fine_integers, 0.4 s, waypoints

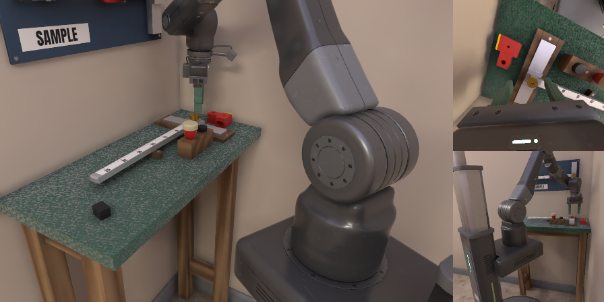R 620 -57 929, 0 0 -100, -84 55 1, 66. Base. Camera -177 396 1241, 73 -51 -45, -55 -83 5
62040,-5722,92871,14952,-27614,-96,6618,0,0,0

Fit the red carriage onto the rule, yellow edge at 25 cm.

62432,-10172,93880,22723,-21707,-49,8508,0,-3,1
